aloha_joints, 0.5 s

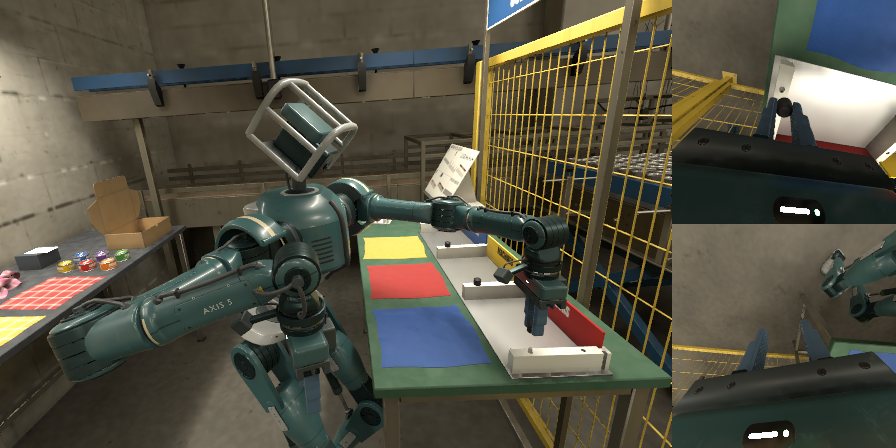R joints 93 91 -74 128 102 -105 -9, 300 -373 155, -1 0 -100, -75 66 1, 46. L joints 89 2 -77 47 80 -99 74, 589 29 109, 0 1 -100, -50 87 1, 20. Torso joints 358. Base. Camera 580 -704 559, -51 81 -30, 85 51 -7
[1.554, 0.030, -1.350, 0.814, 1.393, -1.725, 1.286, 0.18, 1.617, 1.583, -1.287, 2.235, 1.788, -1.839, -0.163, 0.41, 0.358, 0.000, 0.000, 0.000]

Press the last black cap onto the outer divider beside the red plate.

[1.535, 0.028, -1.353, 0.816, 1.383, -1.709, 1.289, 0.00, 1.617, 1.583, -1.287, 2.235, 1.788, -1.840, -0.163, 0.42, 0.358, 0.000, 0.001, 0.001]
